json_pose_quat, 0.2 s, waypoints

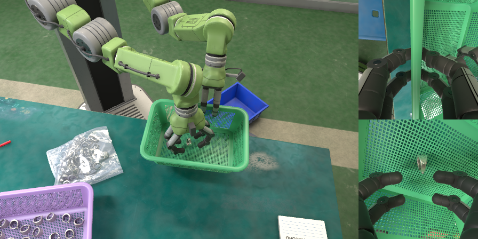R 692 1 99, 14 0 -99, 29 96 4, 39, tips 18 -27 131, 18 27 130, -18 27 131, -18 -27 130. L 641 111 133, 32 -30 -90, 67 -61 44, 0, tips 18 5 146, 18 -7 146, -18 -7 146, -18 5 145. Camera 1033 -265 807, -50 33 -80, 56 83 0
{"right": {"position": [0.692, 0.001, 0.099], "rotation": [0.070, 0.147, 0.987, 0.011], "gripper": 0.039, "thumb": [0.018, -0.027, 0.131], "index": [0.018, 0.027, 0.130], "middle": [-0.018, 0.027, 0.131], "ring": [-0.018, -0.027, 0.130]}, "left": {"position": [0.641, 0.111, 0.133], "rotation": [0.205, 0.892, 0.393, 0.089], "gripper": 0.000, "thumb": [0.018, 0.005, 0.146], "index": [0.018, -0.007, 0.146], "middle": [-0.018, -0.007, 0.146], "ring": [-0.018, 0.005, 0.145]}}

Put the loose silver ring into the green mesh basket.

{"right": {"position": [0.692, 0.001, 0.138], "rotation": [0.069, 0.147, 0.987, 0.010], "gripper": 0.038, "middle": [-0.018, 0.028, 0.131], "ring": [-0.018, -0.028, 0.130]}, "left": {"position": [0.640, 0.111, 0.128], "rotation": [0.206, 0.892, 0.393, 0.089], "thumb": [0.018, -0.021, 0.129], "index": [0.018, 0.026, 0.124], "middle": [-0.018, 0.024, 0.127], "ring": [-0.018, -0.028, 0.122]}}
